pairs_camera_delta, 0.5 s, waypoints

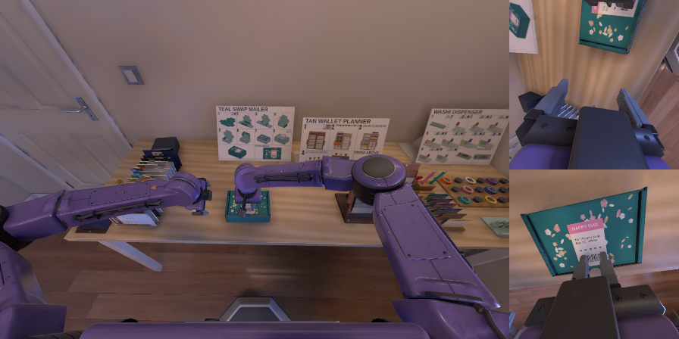R -25 155 703, 0 63 78, 100 0 0, 24. L -187 112 646, 1 29 96, -2 96 -29, 94. Base. Head 0 48. Camera 710, 0 -67 -74

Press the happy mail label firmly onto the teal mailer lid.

R: position x=+91 y=-28 z=-45 rotation rx=-2.0 ry=+0.3 rz=+0.4 | L: position x=+1 y=+0 z=-1 | base forward=+0 left=+0 turn_left=+0.0 | head pan=-0.1 tilt=-0.1
